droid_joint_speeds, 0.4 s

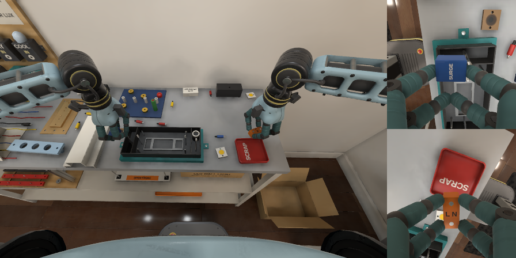R joints 111 56 -113 118 -83 79 37, 417 -205 943, 0 0 -100, -93 -38 0, 15, tips 19 -16 130, 19 15 130, -19 15 130, -19 -16 130. L joints 94 64 -95 120 -89 88 52, 409 235 942, -1 0 -100, 100 -7 -1, 28, tips 19 22 130, 19 -23 131, -19 -7 126, -19 6 126. Torso joints 678. Base. Head 0 55. Camera 126 0 1367, 57 0 -82, 0 -100 0

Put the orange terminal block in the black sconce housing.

[-0.07, -0.18, 0.13, -0.02, 0.01, 0.04, -0.87, 1.00, 0.000, 0.000, 0.000, 0.000, 0.000, 0.000, 0.000, 0.000, 0.000, 0.000, 0.000, 0.000, -0.05, -0.28, 0.08, -0.08, -0.01, 0.02, -1.40, 0.88, 0.000, 0.000, 0.000, 0.000, 0.000, 0.000, 0.000, 0.000, 0.000, 0.000, 0.000, 0.000, 0.001, 0.000, 0.000, 0.000, 0.00, 0.00]
